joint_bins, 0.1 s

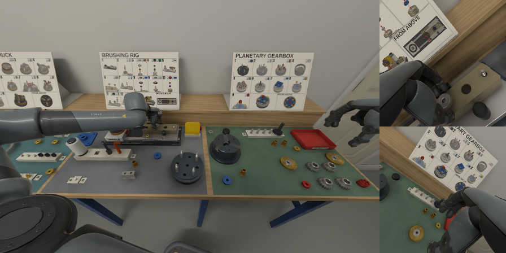R joints 83 117 -67 130 99 -58 28, 500 -340 1144, 0 0 -100, 99 17 0, 62, tips 17 7 124, 27 86 125, 6 86 125, -13 40 67. L joints 59 93 -75 122 51 -52 73, 579 327 953, 0 -1 -100, -98 -19 0, 36, tips 17 -20 124, 26 -73 125, 6 -73 125, -13 -40 66. Torso joints 639. Base. Head 15 42. Camera 131 22 1401, 72 19 -67, 26 -97 0

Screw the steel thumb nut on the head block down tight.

128 128 128 128 128 128 128 166 128 128 128 128 128 128 128 128 128 128 128 128 133 115 127 123 129 94 165 96 128 128 128 128 128 128 128 128 128 128 128 128 128 128 128 128 128 128
